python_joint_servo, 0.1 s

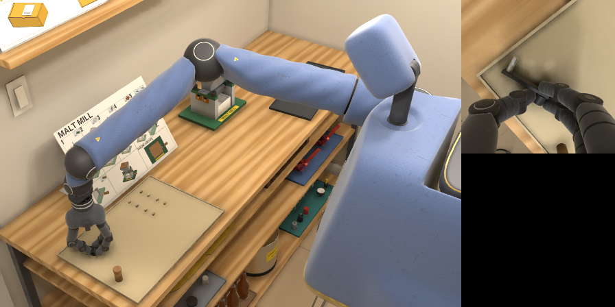R joints 101 -14 -121 68 -62 22 -55, 788 292 33, 0 0 -100, -64 -77 -1, 6, tips 0 -15 175, 15 10 175, -15 18 178. Torso joints 664. Base. Camera -147 1031 1297, 41 -67 -63, -85 -53 1
arm.servo_j([1.769, -0.237, -2.105, 1.195, -1.082, 0.377, -0.966])
arm.gripper.move(0.006)
arm.move_thumb(0.000, -0.015, 0.175)
arm.move_index(0.015, 0.010, 0.175)
arm.move_middle(-0.015, 0.018, 0.178)
torso.move(0.664)
base.move(0.000, 0.000, 0.000)

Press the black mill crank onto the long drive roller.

arm.servo_j([1.780, -0.232, -2.098, 1.203, -1.088, 0.381, -0.965])
arm.gripper.move(0.000)
arm.move_thumb(0.000, 0.004, 0.167)
arm.move_index(0.015, 0.000, 0.172)
arm.move_middle(-0.015, -0.002, 0.170)
